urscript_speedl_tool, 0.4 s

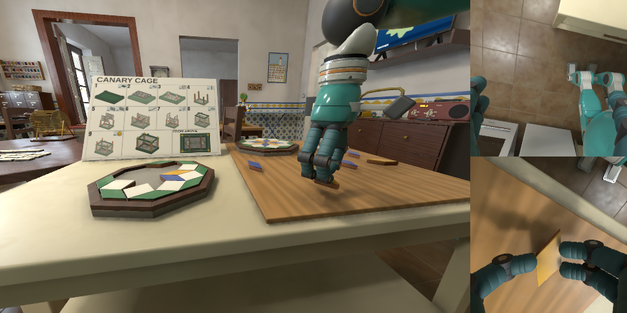R 152 114 266, -1 100 0, -74 -1 -68, 21, tips 0 -20 129, 12 18 130, -12 18 131. L -401 -113 -21, 1 100 0, 95 0 32, 126, tips 0 75 145, 12 -74 147, -12 -74 147. Base. Head -19 16. Camera 155, 0 27 96, 100 0 0

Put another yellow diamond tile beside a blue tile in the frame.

speedl(in_tool([-0.146, 0.141, -0.012, 0.00, 0.00, 0.00]), a=5) # right
rq_move(244) # right
set_thumb([0.000, 0.003, -0.002]) # right
set_index([0.000, -0.003, 0.001]) # right
set_middle([0.000, -0.003, -0.002]) # right
speedl(in_tool([0.000, 0.000, 0.000, 0.00, 0.00, 0.00]), a=5) # left
rq_move(0) # left
set_thumb([0.000, 0.000, 0.000]) # left
set_index([0.000, 0.000, 0.000]) # left
set_middle([0.000, 0.000, 0.000]) # left
set_base([0.000, 0.000, 0.000])
set_head([0.00, 0.00])
